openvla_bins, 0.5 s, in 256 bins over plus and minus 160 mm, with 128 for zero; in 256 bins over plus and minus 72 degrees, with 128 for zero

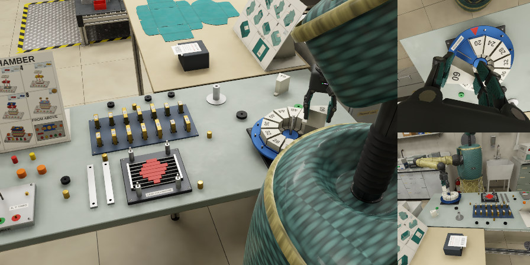R 359 -62 1216, 2 77 64, -97 -15 21, 52. Base. Camera 899, -1 -77 -64

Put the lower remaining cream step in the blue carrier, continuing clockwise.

129 160 155 128 127 128 97 128 128 128
